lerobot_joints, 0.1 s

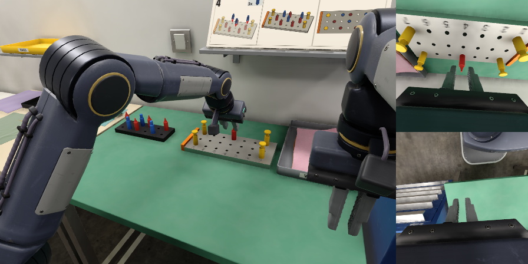R joints 14 -15 21 108 -14 88 7, 285 -254 172, 0 0 -100, 0 100 0, 13. L joints -52 51 -47 74 8 38 15, 646 27 84, 58 0 -82, 1 100 0, 24. Torso joints 390. Base. Camera 4 -190 451, 77 40 -49, 43 -90 -7
{"right_j1.pos": 14.2, "right_j2.pos": -15.3, "right_j3.pos": 21.4, "right_j4.pos": 108.3, "right_j5.pos": -14.3, "right_j6.pos": 88.3, "right_j7.pos": 7.3, "right_grip.pos": 12, "left_j1.pos": -51.8, "left_j2.pos": 51.2, "left_j3.pos": -47.3, "left_j4.pos": 74.2, "left_j5.pos": 7.5, "left_j6.pos": 38.1, "left_j7.pos": 14.9, "left_grip.pos": 22, "t1.pos": 389.9, "forward.pos": 0.0, "left.pos": 0.0, "turn_left.pos": 0.0}

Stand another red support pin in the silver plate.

{"right_j1.pos": 14.2, "right_j2.pos": -15.3, "right_j3.pos": 21.4, "right_j4.pos": 108.3, "right_j5.pos": -14.3, "right_j6.pos": 88.3, "right_j7.pos": 7.3, "right_grip.pos": 12, "left_j1.pos": -53.5, "left_j2.pos": 48.9, "left_j3.pos": -48.3, "left_j4.pos": 75.7, "left_j5.pos": 6.7, "left_j6.pos": 39.2, "left_j7.pos": 14.9, "left_grip.pos": 22, "t1.pos": 389.9, "forward.pos": 0.0, "left.pos": -0.2, "turn_left.pos": 0.0}
